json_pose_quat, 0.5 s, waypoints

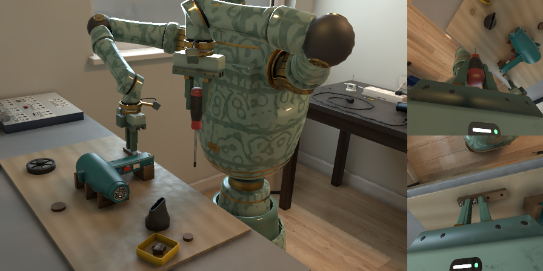R 340 -199 43, 0 0 -100, -2 100 0, 17. L 359 176 291, 0 0 -100, 50 -86 0, 29. Base. Camera 913 911 586, -57 -73 -37, -80 60 4
{"right": {"position": [0.340, -0.199, 0.043], "rotation": [0.002, -0.009, 1.000, -0.002], "gripper": 0.017}, "left": {"position": [0.359, 0.176, 0.291], "rotation": [0.001, 0.965, 0.261, 0.000], "gripper": 0.029}, "base": [0.000, 0.000, 0.000]}

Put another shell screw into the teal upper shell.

{"right": {"position": [0.339, -0.199, 0.043], "rotation": [0.003, -0.009, 1.000, -0.001], "gripper": 0.007}, "left": {"gripper": 0.001}}
